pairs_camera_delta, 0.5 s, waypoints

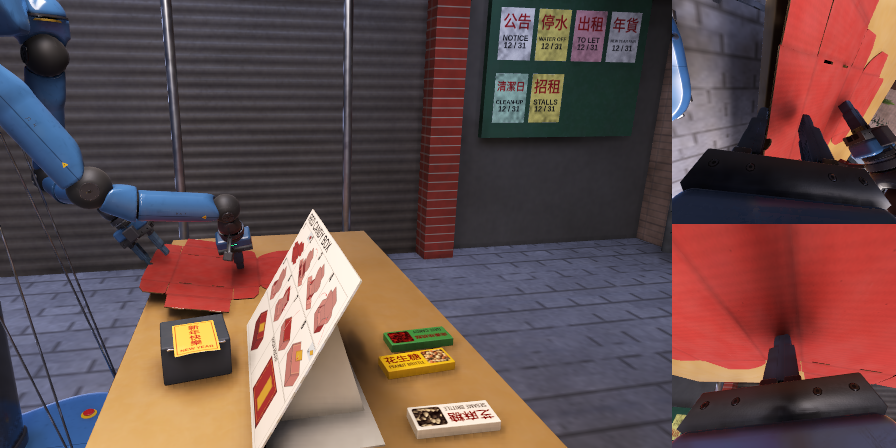R -283 115 1424, 2 70 72, -97 18 -14, 0. L -511 92 1386, 56 77 32, 81 -59 0, 44. Base. Camera 502, 1 -97 -26

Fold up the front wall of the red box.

R: position x=-59 y=-16 z=-15 rotation rx=+0.0 ry=+0.0 rz=+0.1 grip=+1 | L: position x=-7 y=+42 z=+10 | base forward=+0 left=+0 turn_left=+0.0
